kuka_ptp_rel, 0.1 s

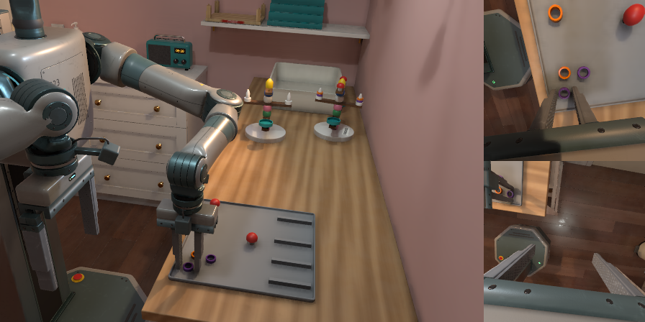R joints 108 85 -87 140 -73 102 -123, 343 -410 226, 0 0 -100, 0 -100 0, 128. L joints 76 -6 -92 90 -104 90 6, 478 -177 19, 0 0 -100, 100 -1 0, 35. Torso joints 633. Base. Camera 685 -894 698, -11 88 -47, 99 16 5

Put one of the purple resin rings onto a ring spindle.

L: PTP_REL {A1 -0.06, A2 0.00, A3 -0.05, A4 0.03, A5 -0.01, A6 0.01, A7 0.06}
